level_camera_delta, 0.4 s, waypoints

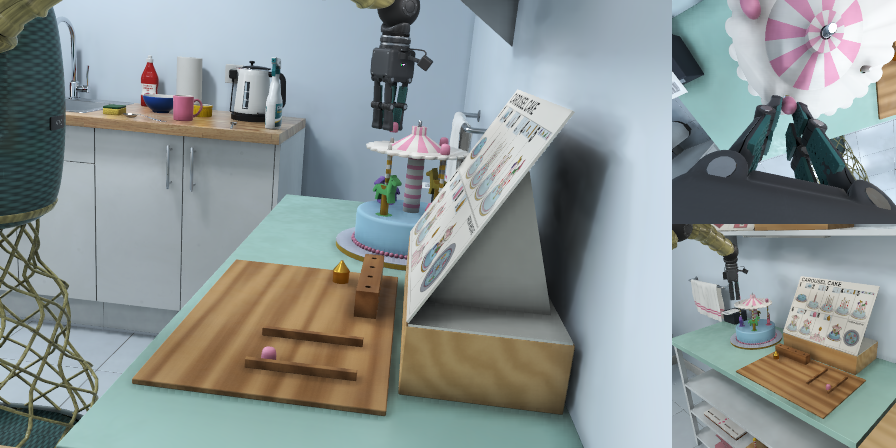R 121 147 1460, 0 100 0, -71 -1 -70, 18. Base. Camera 1244, 2 25 97, 100 -8 0

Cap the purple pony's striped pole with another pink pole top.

R499509500500500500482 B500500500
